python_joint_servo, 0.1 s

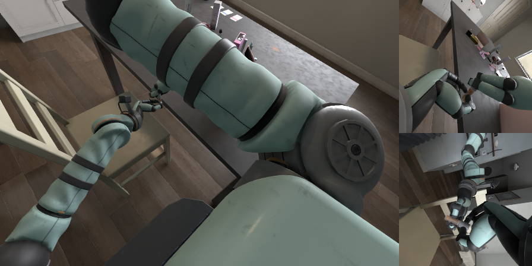R joints 118 8 146 112 65 134 -62, 486 -263 114, 51 21 -84, 1 97 24, 1, tips 15 29 90, 16 47 90, 6 38 53. L joints 55 0 -52 76 48 -37 117, 465 -266 95, -23 -97 -13, -85 14 50, 1, tips 15 -27 91, 15 -46 93, 5 -36 58. Torso joints 197. Camera 140 -54 541, 29 -44 -85, -69 -72 13
right.servo_j([2.052, 0.145, 2.541, 1.950, 1.133, 2.344, -1.089])
right.gripper.move(0.001)
right.move_thumb(0.015, 0.029, 0.090)
right.move_index(0.016, 0.047, 0.090)
right.move_middle(0.006, 0.038, 0.053)
left.servo_j([0.956, 0.007, -0.914, 1.323, 0.837, -0.650, 2.040])
left.gripper.move(0.001)
left.move_thumb(0.015, -0.027, 0.091)
left.move_index(0.015, -0.046, 0.093)
left.move_middle(0.005, -0.036, 0.058)
torso.move(0.197)

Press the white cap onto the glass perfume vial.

right.servo_j([2.050, 0.144, 2.542, 1.951, 1.135, 2.344, -1.091])
right.gripper.move(0.000)
right.move_thumb(0.019, 0.049, 0.079)
right.move_index(0.020, 0.029, 0.077)
left.servo_j([0.952, 0.006, -0.915, 1.321, 0.834, -0.648, 2.038])
left.gripper.move(0.000)
left.move_thumb(0.016, -0.030, 0.090)
left.move_index(0.015, -0.043, 0.091)
left.move_middle(0.005, -0.036, 0.060)
